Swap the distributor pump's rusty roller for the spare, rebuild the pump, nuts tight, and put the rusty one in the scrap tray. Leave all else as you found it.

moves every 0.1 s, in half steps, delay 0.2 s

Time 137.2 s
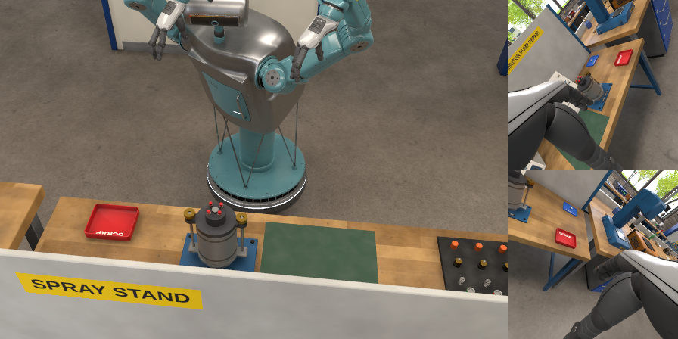C546 R442720591500600500435500424096t515488623i521606624m504606625e410708652 L539707550500600500565500576096t515512623i521394624m504394625e579715603

hold
Lm500502500
Li498500500m500519499
Li496500500m500544485
Li495500500m501555462
Lm502542456
Li498500500m502518468
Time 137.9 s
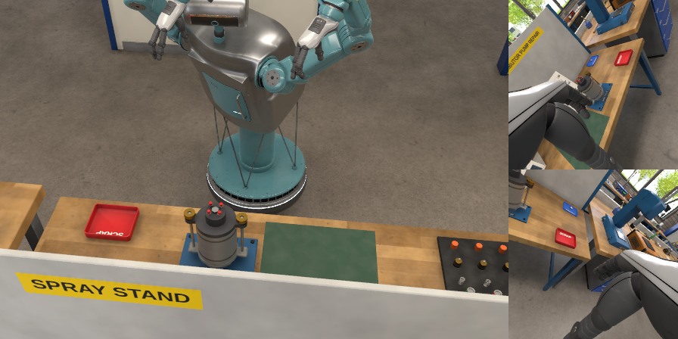C546 R442720591500600500435500424096t515488623i521606624m504606625e410708652 L539707550500600500565500576092t515512623i519394624m504416623e579715603

Lm501504487
Lm500501494
Lm500500495
Rm500498500
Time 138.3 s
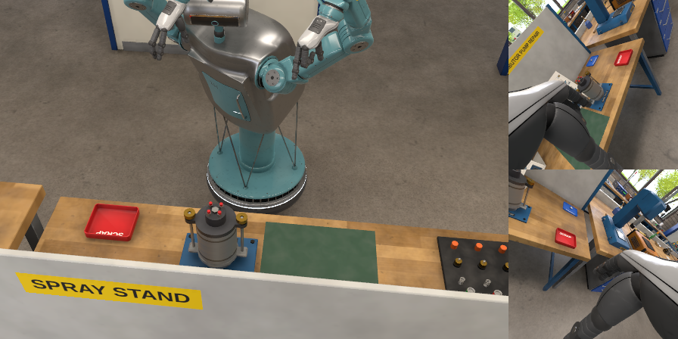C546 R442720591500600500435500424096t515488623i521606624m504606625e410708652 L539707550500600500565500576072t515512623i516395624m506456579e579715603

Ri498500500m500481499 Lm500500498
Ri496500500m500456485
Ri495500500m501445462
Rm502458456
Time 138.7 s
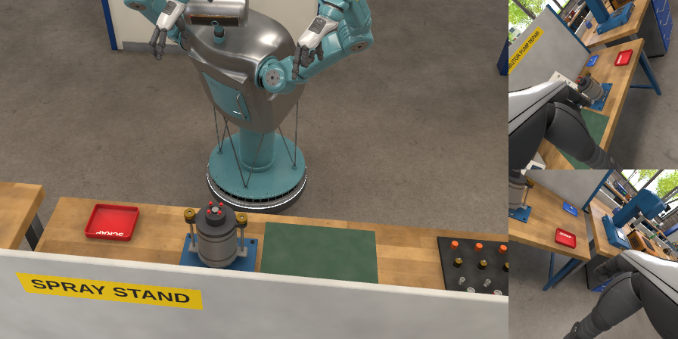C546 R442720591500600500435500424096t515488623i520606624m504594625e410708652 L539707550500600500565500576072t515512623i516395624m506456574e579715603

Ri498500500m502482468
hold
Rm500499494
Rm500500496
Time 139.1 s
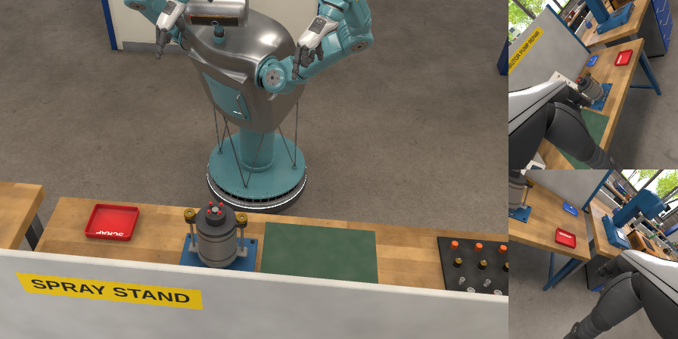C546 R442720591500600500435500424071t515488623i516604624m506544582e410708652 L539707550500600500565500576072t515512623i516394624m506456574e579715603

hold
R500502500m500500498
hold
Re496494502 L498502499e509496502
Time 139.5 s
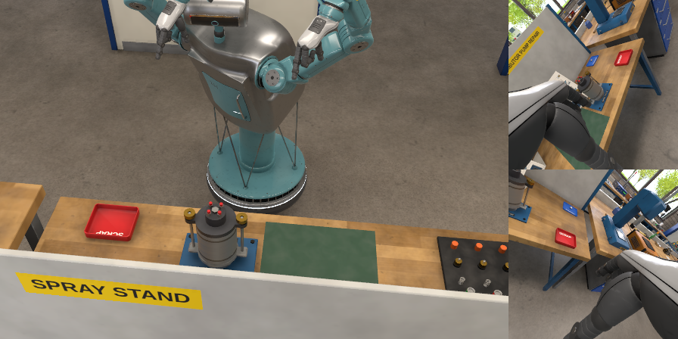C546 R442720591500600500435500424072t515488623i516605624m506544575e410708652 L539707550500600500565500576072t515512623i516394624m506456574e579715603

Le513494503
R500500500e493490502 Le513492503
Re494492501 Le513494503
Re493490502 Le516492502
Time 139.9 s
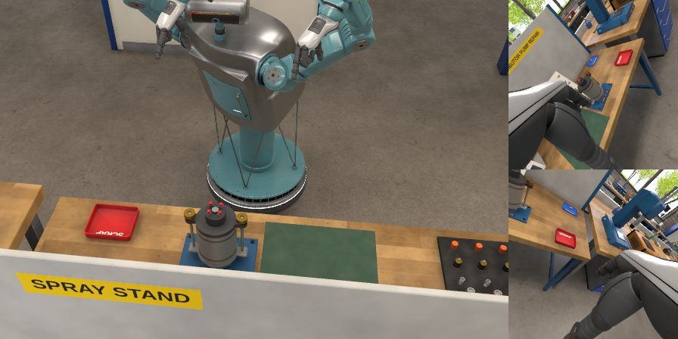C546 R442720592500600500435500424072t515488623i516605624m506544574e409707652 L539707550500600500565500576072t515512623i516394624m506456574e580714603

Re493488502 Le516490502
Re493486505 Le518490504
R498502499e493484505 Le520488503
Re492482507 Le520486503
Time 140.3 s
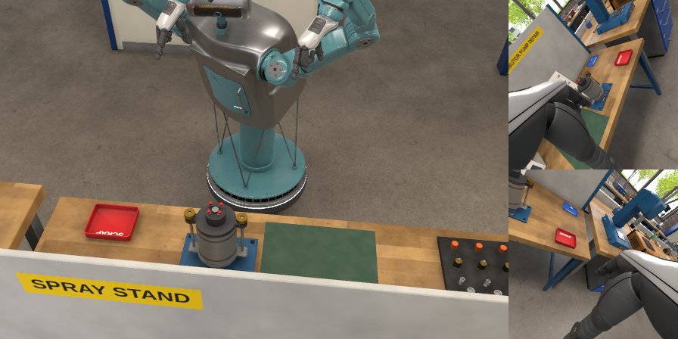C546 R442720591500600500435500424072t515488623i516605624m506544574e408705653 L539708549500600500565500576072t515512623i516394624m506456574e584712604

Re493482505 Le522486505
Re493482505 L500502500e522486505
Re492480507 Le522484505
Re492478507 Le523482503
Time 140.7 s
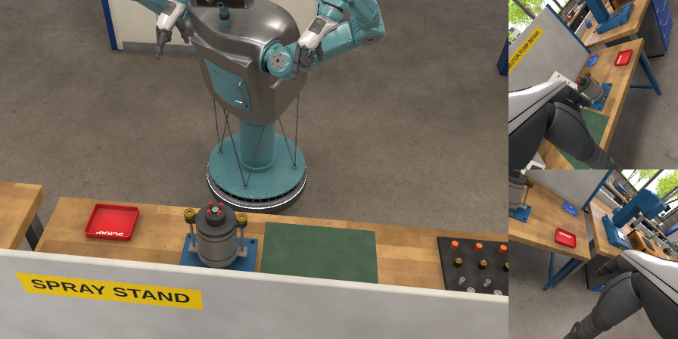C546 R441720591500600500435500424072t515488623i516605624m506544574e407701654 L538708549500600500565500576072t515512623i516394624m506456574e588710605

Re492478507 Le523482503
Re494478508 Le523480503
Re494476508 Le522480502
Re495476509 Le522480502
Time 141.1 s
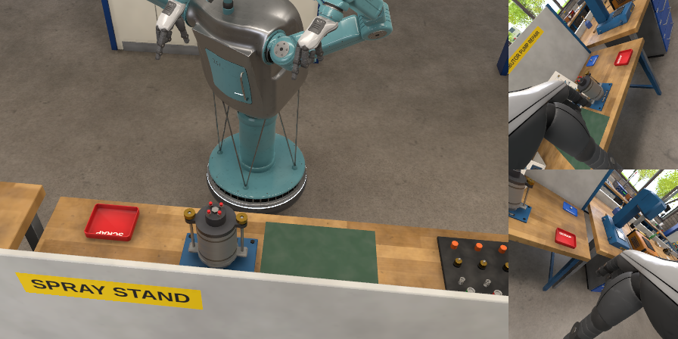C546 R441720591500600500435500424072t515488623i516605624m506544574e405696655 L539708549500600500565500576072t515512623i516394624m506456574e593706606

Re497476508 Le520480503
Re497476508 Le520480503
Re497476508 Le519480502
Re498478506 Le519480502
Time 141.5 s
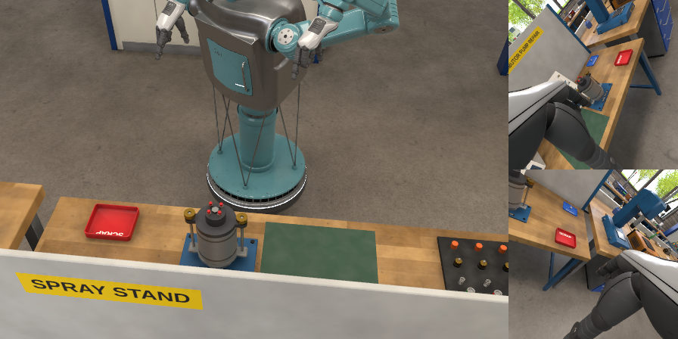C546 R441720591500600500435500424072t515488623i516605624m506544574e404691657 L539708549500600500565500576072t515512623i516394624m506456574e597701606

Re498478506 Le518478504
Re499476507 Le518476504
Re499474507 Le518476504
Re499474507 Le516474505
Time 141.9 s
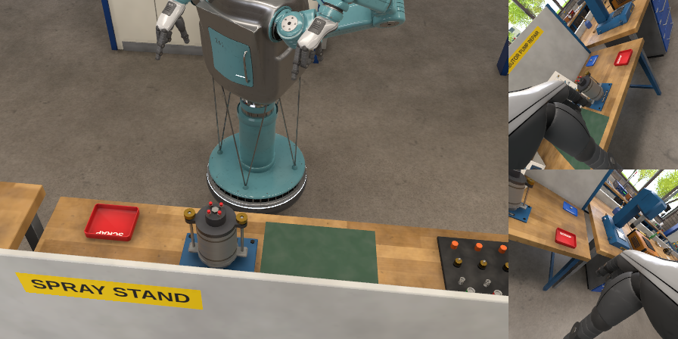C546 R441720591500600500435500424072t515488623i516605624m506544574e404686658 L539708549500600500565500576072t515512623i516394624m506456574e601697607

Re499476507 Le515472507
Re501476506 Le513472506
Re501476506 Le513472506
Re501476506 Le512470507
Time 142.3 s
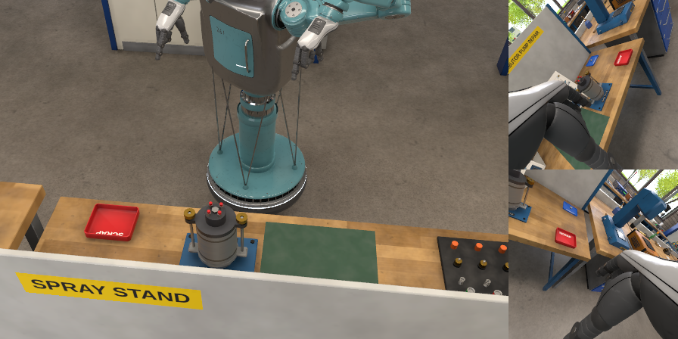C546 R441720591500600500435500424072t515488623i516605624m506544574e404681660 L539708549500600500565500576072t515512623i516394624m506456574e605691608

Re502476504 Le512470507
Re502476504 Le512468507
Re502476504 Le512466507
Re502476504 Le509464507
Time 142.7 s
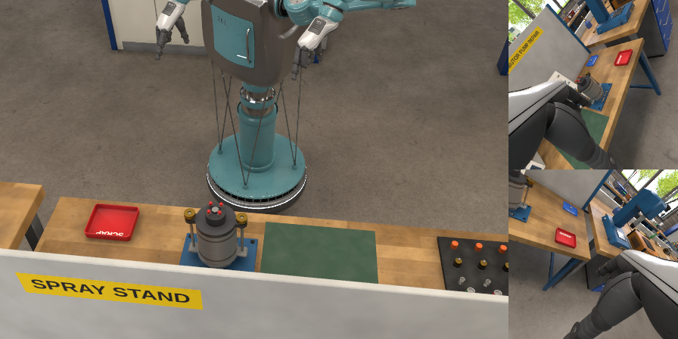C546 R441720591500600500435500424072t515488623i516605624m506544574e404675661 L538708549500600500565500576072t515512623i516394624m506456574e607685609

R502500501e502478504 Le508466506
Re503478502 Le509468505
Re503476502 Le509464505
Re503476502 L502498501e509462505
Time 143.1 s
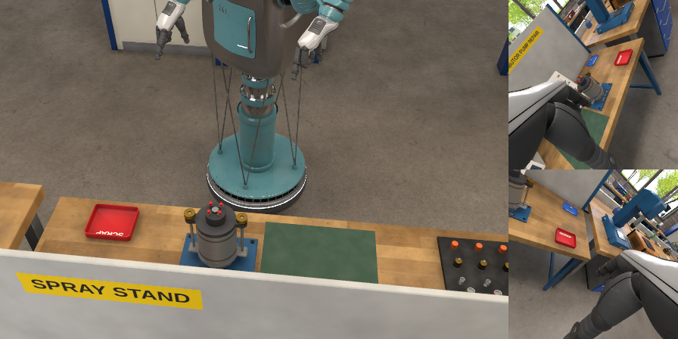C546 R441720591500600500435500424072t515488623i516605624m506544574e405670662 L539708549500600500565500576072t515512623i516394624m506456574e610678611

Re503476502 Le508460503
Re503478502 Le506464502
Re503482502 Le504470501
R500498500e502484501 Le503474500
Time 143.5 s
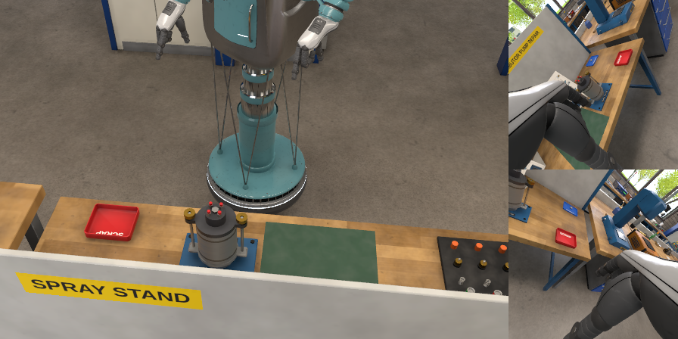C546 R442720591500600500435500424072t515488623i516605624m506544574e406665662 L539708550500600500565500576072t515512623i516394624m506456574e611670611

Re502486501 Le503476500
Re502486501 L500498500e502476501
Re503488500 Le502480501
Re502490501 Le503482500
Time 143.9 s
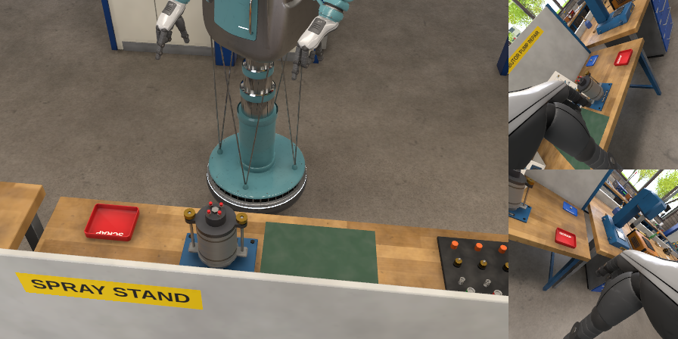C546 R442720591500600500435500424072t515488623i516605624m506544574e406662662 L539708550500600500565500576072t515512623i516394624m506456574e612664611

hold
R500498500e502492501 L500498500e501486498
Re502492501 Le502484501
hold
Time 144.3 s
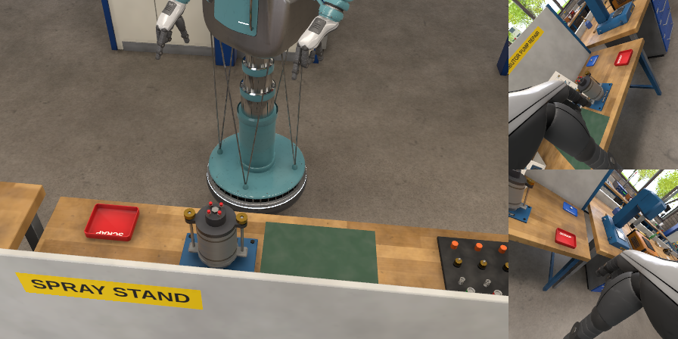C546 R442720592500600500435500424072t515488623i516605624m506544574e407660662 L539708550500600500565500576072t515512623i516394624m506456574e613660611

hold
Re500496500 Le501498498
hold
hold
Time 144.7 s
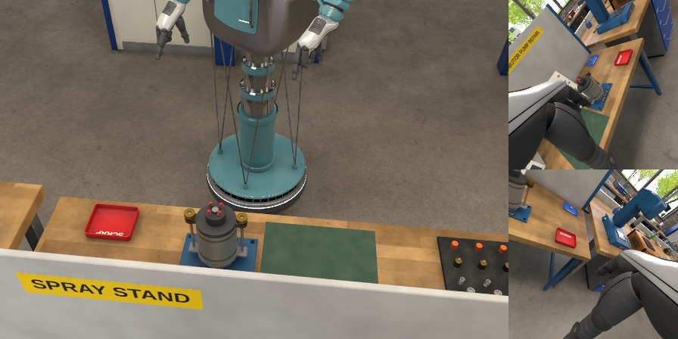C546 R442720592500600500435500424072t515488623i516605624m506544574e407659662 L539708550500600500565500576072t515512623i516394624m506456574e613658611

hold
hold
hold
B503501502
B509503507
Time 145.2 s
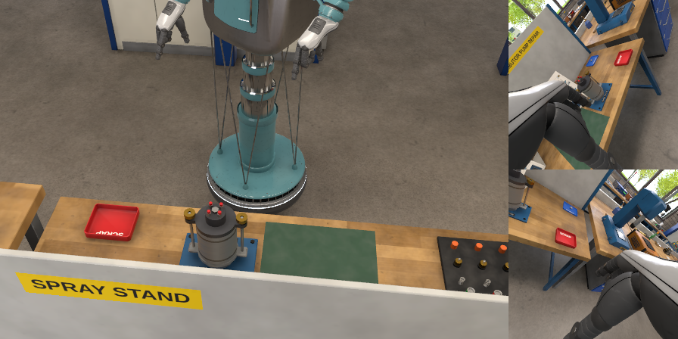C546 R441720591500600500435500424072t515488623i516605624m506544574e407658662 L539708549500600500565500576072t515512623i516394624m506456574e613658611

B518505512
B526508517
B533510523
B539513528
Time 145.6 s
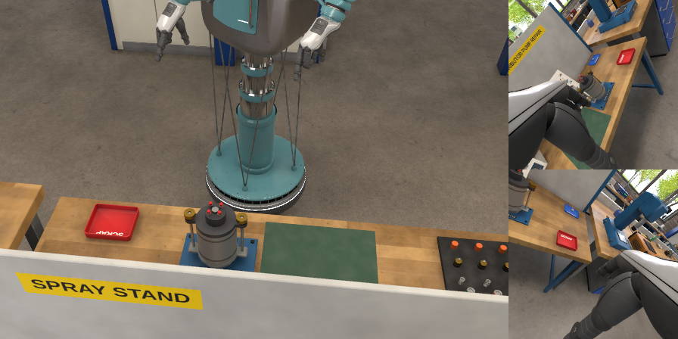C546 R442720589500600500436500423072t515488623i516605624m506544574e406658656 L540707548500600500564500577072t515512623i516394624m506456574e613657609

B545515531
B551516535
B555518538
B558520541
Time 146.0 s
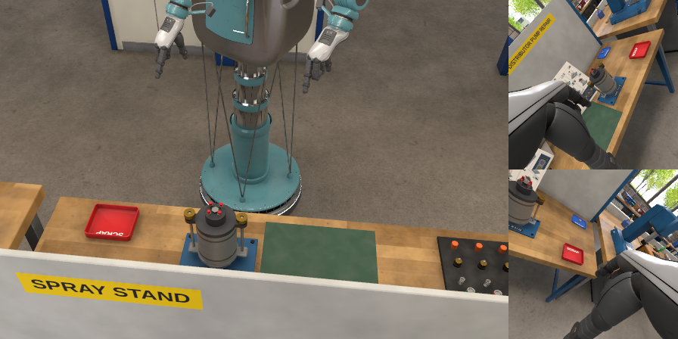C546 R444720565500600500443500418072t515488623i516605624m506544574e402658631 L545707533500600500557500582072t515512623i516394624m506456574e612657602

B561521543
B564521545
B565522545
B565522545
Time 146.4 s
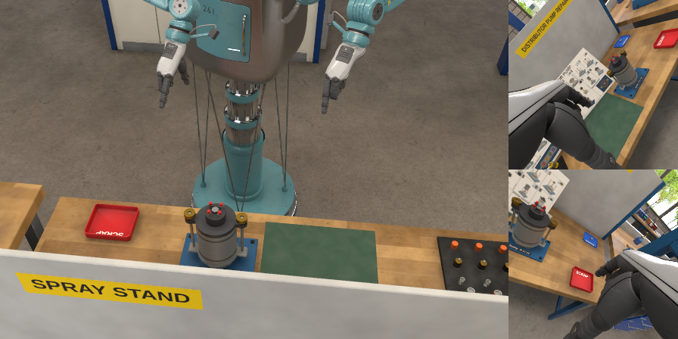C546 R450720532500600500454500411072t515488623i516605624m506544574e400658593 L554707513500600500546500589072t515512623i516394624m506456574e612658590

B563521545
B561521544
B559520542
B556518539
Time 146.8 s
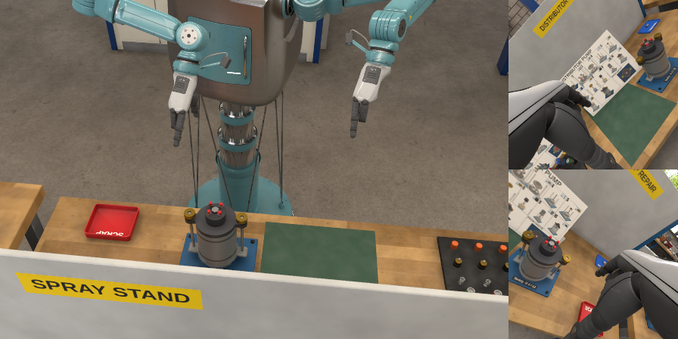C546 R462720496500600500467500406072t515488623i516605624m506544574e404658550 L567708493500600500533500594072t515512623i516394624m506456574e614658577

B551517536
B546515532
B540513528
B534510523
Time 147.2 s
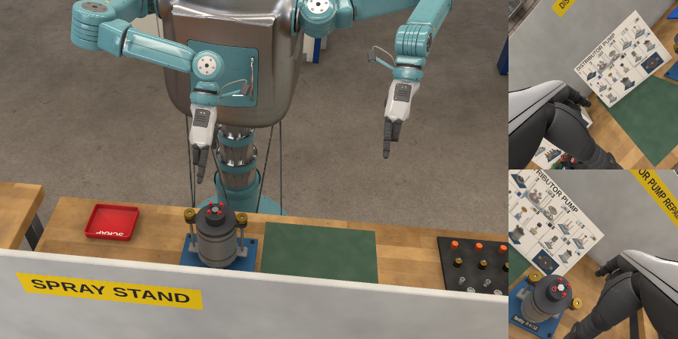C546 R476720467500600500479500402072t515488623i516605624m506544574e412658513 L582708477500600500522500598072t515512623i516394624m506456574e618658566

B527508518
B519506514
B511504509
hold
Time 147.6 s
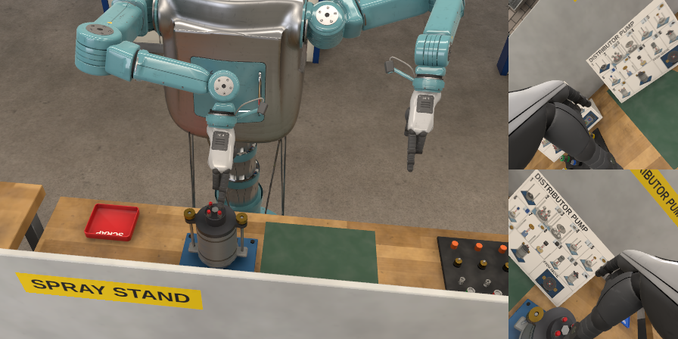C546 R487720450500600500486500401072t515488623i516605624m506544574e420658492 L591708468500600500514500599072t515512623i516394624m506456574e620658560

hold
hold
hold
hold
